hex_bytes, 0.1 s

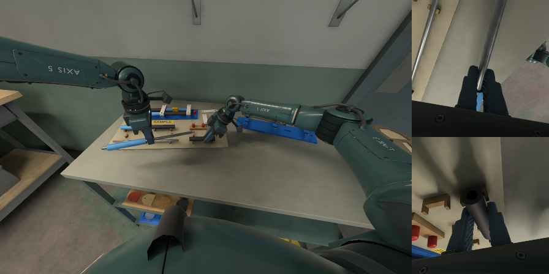R 3 442 455, -52 85 -3, 2 -2 -100, 20. L -190 332 338, 0 100 -1, 28 0 -96, 9. Base. Head -12 44. Camera 1273, 0 69 72, 100 0 0

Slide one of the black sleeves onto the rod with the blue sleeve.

7C081177E800800800FFF800800800800800800FF2800800800800800
